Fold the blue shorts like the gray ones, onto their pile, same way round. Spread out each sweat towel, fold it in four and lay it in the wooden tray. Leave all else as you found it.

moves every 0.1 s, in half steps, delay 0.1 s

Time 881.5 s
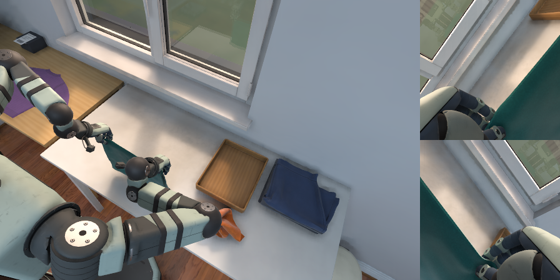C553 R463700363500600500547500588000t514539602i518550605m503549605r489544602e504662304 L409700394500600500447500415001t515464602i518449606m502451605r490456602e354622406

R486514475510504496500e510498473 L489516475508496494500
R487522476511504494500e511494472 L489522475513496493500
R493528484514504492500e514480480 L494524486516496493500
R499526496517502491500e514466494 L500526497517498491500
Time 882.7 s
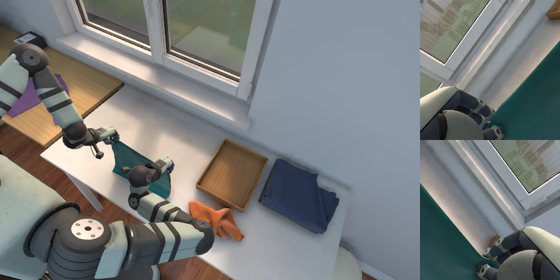C553 R467710371508599515549483585000t514539602i518550605m503549605r489544602e498677295 L413711402508599515451517415001t515463602i518449606m502451605r490457602e377610397

R517512523e414586448 L514512523t505464475
R516516521e417566462 L511514523
R517522525e414554479 L514522525m502514493
R518528530e418542492 L516530530
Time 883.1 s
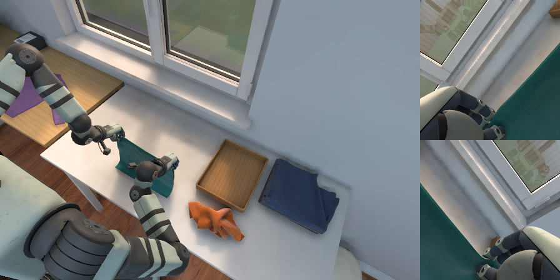C553 R471714376508599515549483585000t514539602i518550605m503549605r489544602e481696286 L417713407508599515451517415001t515463603i518449606m502451605r490458602e373612400

R518534530 L516534530
R517534528e453518507 L516534527t505464474
R516534527e479506510 L516534527
R517532525e492502514 L516534527
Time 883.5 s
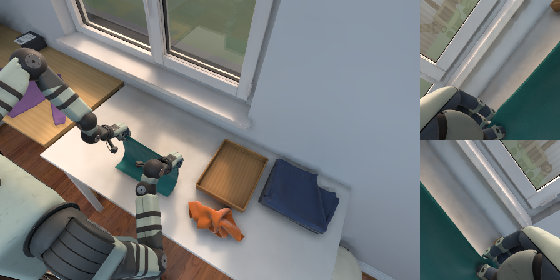C553 R475721383508599515549483585000t514539602i518550605m503549605r489544602e466703284 L420721414508599515451517415001t515463603i518449606m501451605r490458602e373618401

R516534524e501498516 L516534527
R516534527e510494518 L514534525
R516534527e513492521 L514534525
R516536524e514492523 L514536525
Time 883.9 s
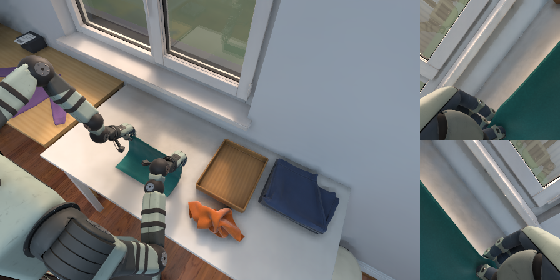C553 R479729389509598515549482585000t514539602i518550605m503549605r489544602e466702287 L424728420508599515451517415001t515463603i518449606m501451605r490458602e375624402

R516534524500500500500e516490524 L514534525
R516534524e516488527 L516534524
R514534525e516488530 L514536525
R516534527499500501500e514486534 L513536527499500501500
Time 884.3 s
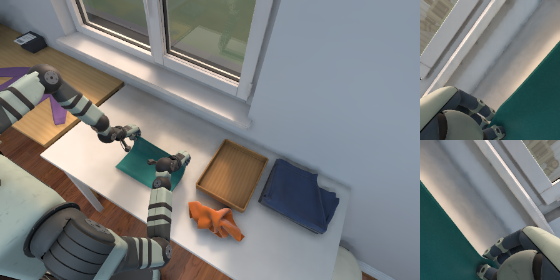C553 R482737395509599515549483585000t514539602i518550605m503549605r489544602e470700292 L428737426508599515451517415001t515463603i518449606m501451605r490458602e378631401

R518534527496500501500e513484538 L514534525496500501500
R516534524494500503500e510482541 L514532525494500503500
R514532523496502504500e510482541 L513530524494500503500
R511526520496502504500e510482538 L513526521496500501500
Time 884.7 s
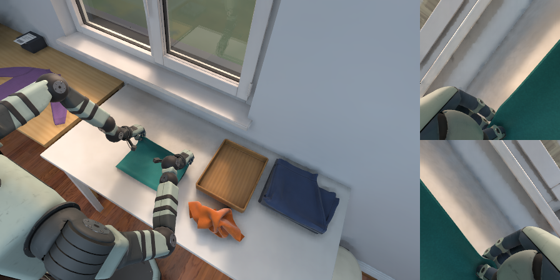C553 R486745401507599512549486586000t514539602i518550605m503549605r489544602e473697299 L431745432507599512450514414001t515463603i518449606m501451605r490458602e381639400

R508518514496500501500e506486531 L508520514496500501500
R506510508e503488523 L504512510
R503504503499500501500e501494513
hold
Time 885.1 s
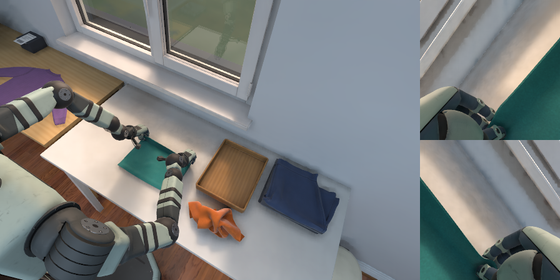C553 R488750405506599509550489586000t514539602i518550605m503549605r489544602e474694305 L433749436505599509450511414001t515463603i518449606m501451605r490458602e382644398

R500500497500500500500 L499498499
hold
hold
R500498500t505532478i499475488m501488494 L499498501t505465476i498529486m503513493
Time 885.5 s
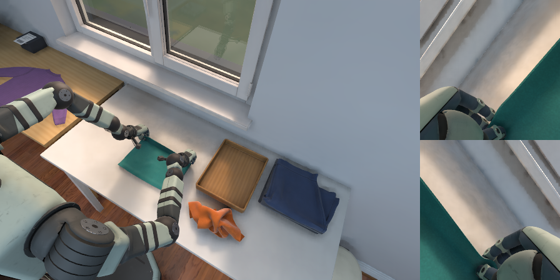C553 R488750405505599509550489586000t514539602i518550605m503549605r489544602e474694305 L433750436506599509450511414001t515463603i518449606m501451605r490458602e382644398

R501498501t502522487i499482492m501492496r500502500e506492508 Lt502475486i499522491m503509495r500498500
R503496503t500501499i500494498m500499499r500506500e508488511 L500498503t499496498i499508497m502502499r500493500
R504496504t498491502i500499500m500501500e508488514 L503498506t498505501i500503499m501501500r500494500
R504496507t498486502i500502500m500505500r500508500e507488516 L504496507t498510502i502500499m500497500r500492500
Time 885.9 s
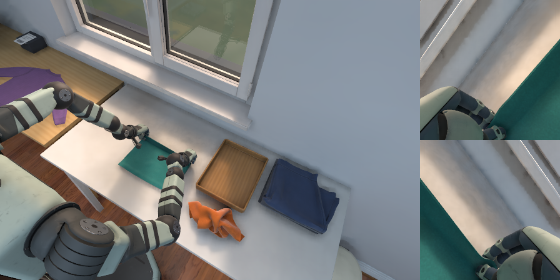C553 R488750406505599509550489586000t514538602i518551605m504549605r489546602e475693306 L434750437506599509450511414002t514464603i516449606m503451606r490456602e382644398

R507494510t498489503i499500500m500502501r500503500e506488517 L504494510t498507501i502502499m500500499r500497500
R507490513t499488502i500503500m500504501r500504500e506486520 L507490513t498509501i501498499m500496499r500496500
R506486514t500497500i500502500m500501500e507484521 L510486513t499503500i500499500m500499500r500499500
R504474510t500497500i500505500m500504500r500505500e514482514 L507474510t500503500i500496500m500496500r500496500
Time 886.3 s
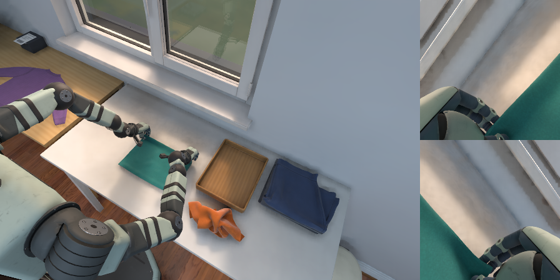C553 R490749408505599509550490586015t512525605i518552605m504552606r489552602e477691309 L435749439505599509450511414011t513473605i518450605m503449605r490449602e383645398

R503460503t500502500i500501500m500500499r500501500e521482507 L503460503t500500499i500498500m500499500r500498500
R500444497500496500500t500498500i500503500m500503500r500503500e531478500 L499446496499504501500t500503500i500495500m500495500r500495500
R496438496500488500500t500500499i500501500m500501500r500501500e535472499 L496438490499512501500t500501500i500498500m500499500r500498500
R494448494497480500500t500496499i500504500m500505500r500505500e534470503 L493448484499520501500t500504500i500495500m500496500r500495500
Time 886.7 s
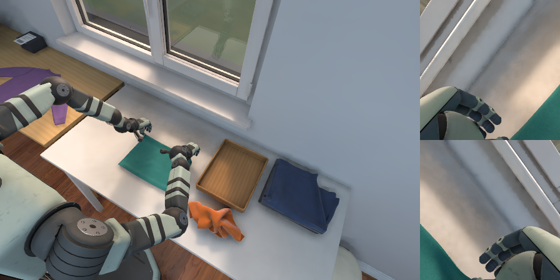C553 R491741410505599509549489587019t512523605i518555605m504554605r489555602e482687310 L436741441505599509449510415017t512476604i518446605m503446605r490446602e382638399

R492464494496472501500t500499500i500501500m500501500r500501500e530470507 L493464479497528503500t500502500i500498500m500499500r500498500
R489474497496468501500t500496500i500503500m500504500r500503500e525468511 L493476470496532504500t500505500i500495500m500495500r500495500
R486476500496466501500t500498500m500501500r500501500e521466516 L493478462497534503500t500501500i500499500m500498500r500499500
R484480499494466500500t500495500i500505500m500505500r500505500e520464520 L493480453497534503500t500504500i500496500m500496500r500496500
